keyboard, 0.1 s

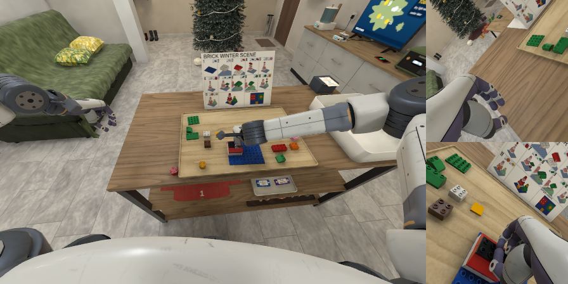R 106 515 403, 0 100 2, -6 -2 100, 0, tips 18 41 100, 20 55 102, 7 44 69, -10 40 61, -21 39 55. L -391 374 381, 0 100 1, -26 1 -97, 16, tips 15 -31 124, 24 -62 126, 6 -62 125, -10 -40 66, -22 -39 60. Base. Head 5 51. Camera 1366, 0 78 63, 100 0 0

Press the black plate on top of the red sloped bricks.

R> r11 index 0 1 0 middle 0 0 -2 little -1 1 -1 L> x1
